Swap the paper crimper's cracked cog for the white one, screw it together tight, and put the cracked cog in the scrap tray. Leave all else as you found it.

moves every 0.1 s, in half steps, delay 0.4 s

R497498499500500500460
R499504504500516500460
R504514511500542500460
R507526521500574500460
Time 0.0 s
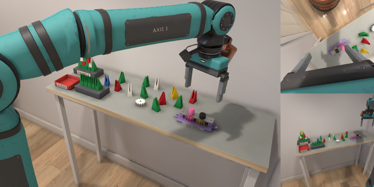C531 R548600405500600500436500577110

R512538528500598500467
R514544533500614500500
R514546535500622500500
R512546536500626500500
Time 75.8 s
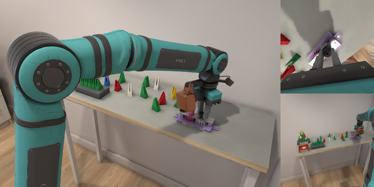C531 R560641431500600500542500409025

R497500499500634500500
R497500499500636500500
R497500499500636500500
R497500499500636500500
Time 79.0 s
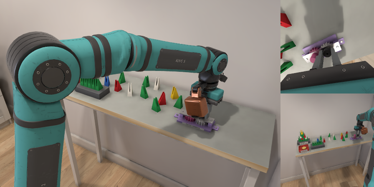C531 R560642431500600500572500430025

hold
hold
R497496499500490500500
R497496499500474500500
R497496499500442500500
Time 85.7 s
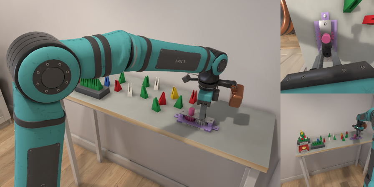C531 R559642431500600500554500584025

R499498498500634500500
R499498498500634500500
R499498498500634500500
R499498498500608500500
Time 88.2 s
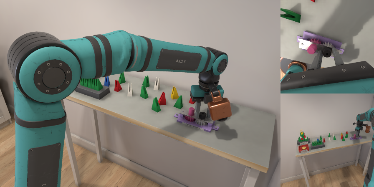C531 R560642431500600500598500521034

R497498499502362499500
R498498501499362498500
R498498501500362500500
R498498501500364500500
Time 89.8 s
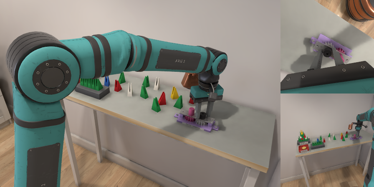C531 R560642431500600500408500462034

R499498498498362501500
R499498498500362500500
R499498498500390500500
R497496499500436500500
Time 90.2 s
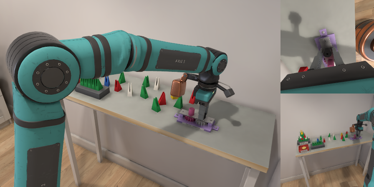C531 R560642431500600500465500406034

hold
R498496501500496500479
hold
hold
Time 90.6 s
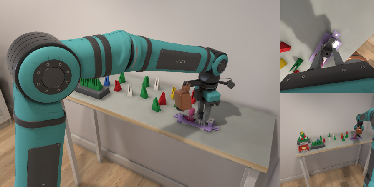C531 R560642431500600500542500409034

hold
hold
hold
R499498498500544500500
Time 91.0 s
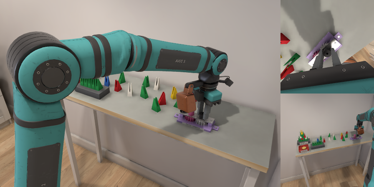C531 R560642431500600500543500410024

R499498498500590500500
R499498498500624500500
R499498498500634500500
R499498498500634500500
R499498498500636500500
R500498500500636500500
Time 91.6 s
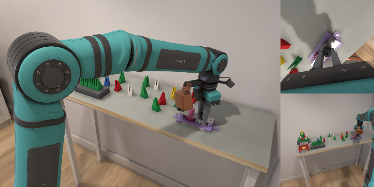C531 R560642431500600500514500401024

R500498500500636500500
R500498500500634500500
R499498498500634500500
R499498498500634500500
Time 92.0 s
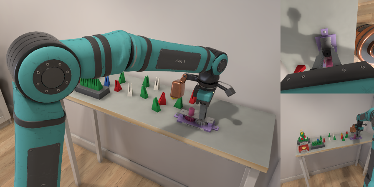C531 R560642431500600500438500421024

R499498498500636500500
R499498498500636500500
R500498500500636500500
R500498500500634500500
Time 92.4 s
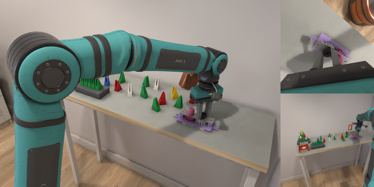C531 R560642431500600500400500490024

R500498500500634500500
R500498500500634500500
R499498498500636500500
R499498498500636500500
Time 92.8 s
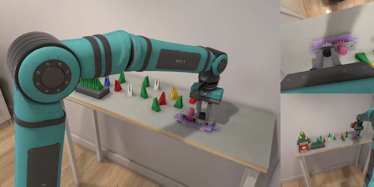C531 R560642431500600500425500566024

R499498498500636500500
R499498498500634500500
R500498500500634500500
R500498500500634500500
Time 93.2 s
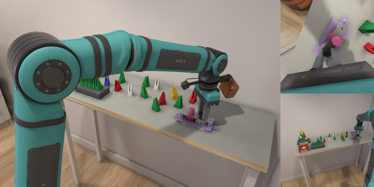C531 R560642431500600500495500600024

R500498500500636500500
R499498498500636500500
R499498498500636500500
R499498498500634500500
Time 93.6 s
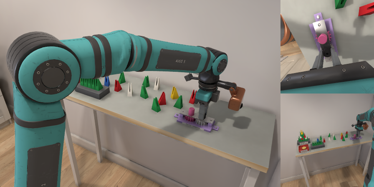C531 R560642431500600500569500572024

R499498498500634500500
R499498498500634500500
R499498498500608500500
R499498498500564500500
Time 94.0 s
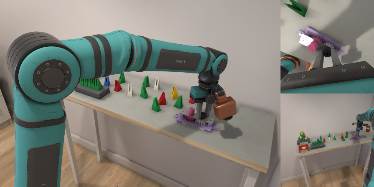C531 R560642431500600500600500499024

hold
hold
hold
R499498498500500500510
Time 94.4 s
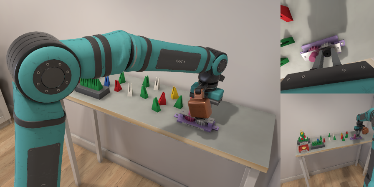C531 R560642431500600500574500433024

hold
hold
R498498501500488500500
R498498501500474500500
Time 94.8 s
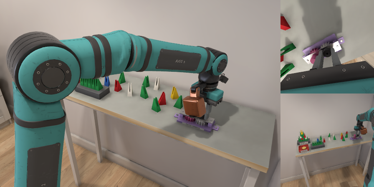C531 R560642431500600500570500429034

R498498501500442500500
R497498499500406500500
R497498499500378500500
R497498499500366500500
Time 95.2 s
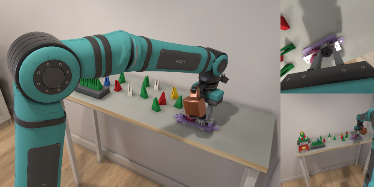C531 R560642431500600500574500433034

R499498498500362500500
R499496498499362498500
R499496498499362498500
R498496501502362499500
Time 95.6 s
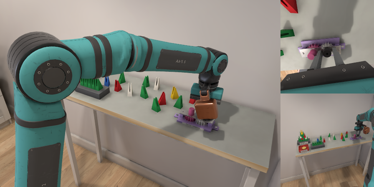C531 R560642431500600500598500480034

R498498501500362500500
R498498501500362500500
R497498499500362500500
R497498499502362499500
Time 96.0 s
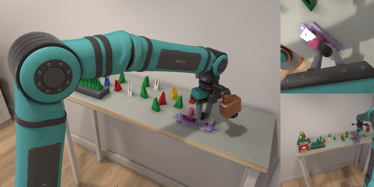C531 R560642431500600499581500559034

R499498498502362499500
R499498498500362500500
R497498499500362500500
R497498499500362500500
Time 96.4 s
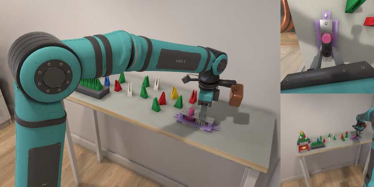C531 R560642431500600499511501599034

R497496499501364502500
R499496498500364500500
R500498500500362500500
R500498500500362500500
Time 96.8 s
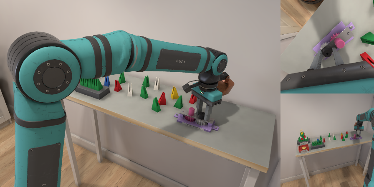C531 R560642431500600500434501575034

R497498499501362502500
R497498499501362502500
R497498499500362500500
R499498498500362500500
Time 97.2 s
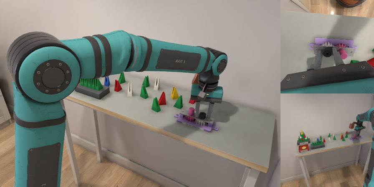C531 R560642431501600500400501502034

R499498498500362500500
R500498500498362501500
R498496501498362501500
R498496501500364500500
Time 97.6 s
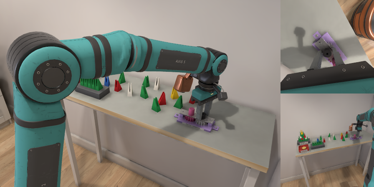C531 R560642431500600500431500428034

R497496499500392500500
R499498498500436500500
hold
R498498501500494500478
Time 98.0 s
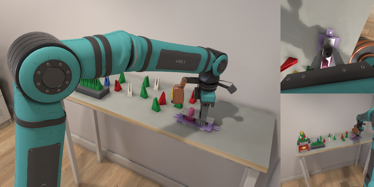C531 R560642431500600500507500400034

hold
hold
hold
hold
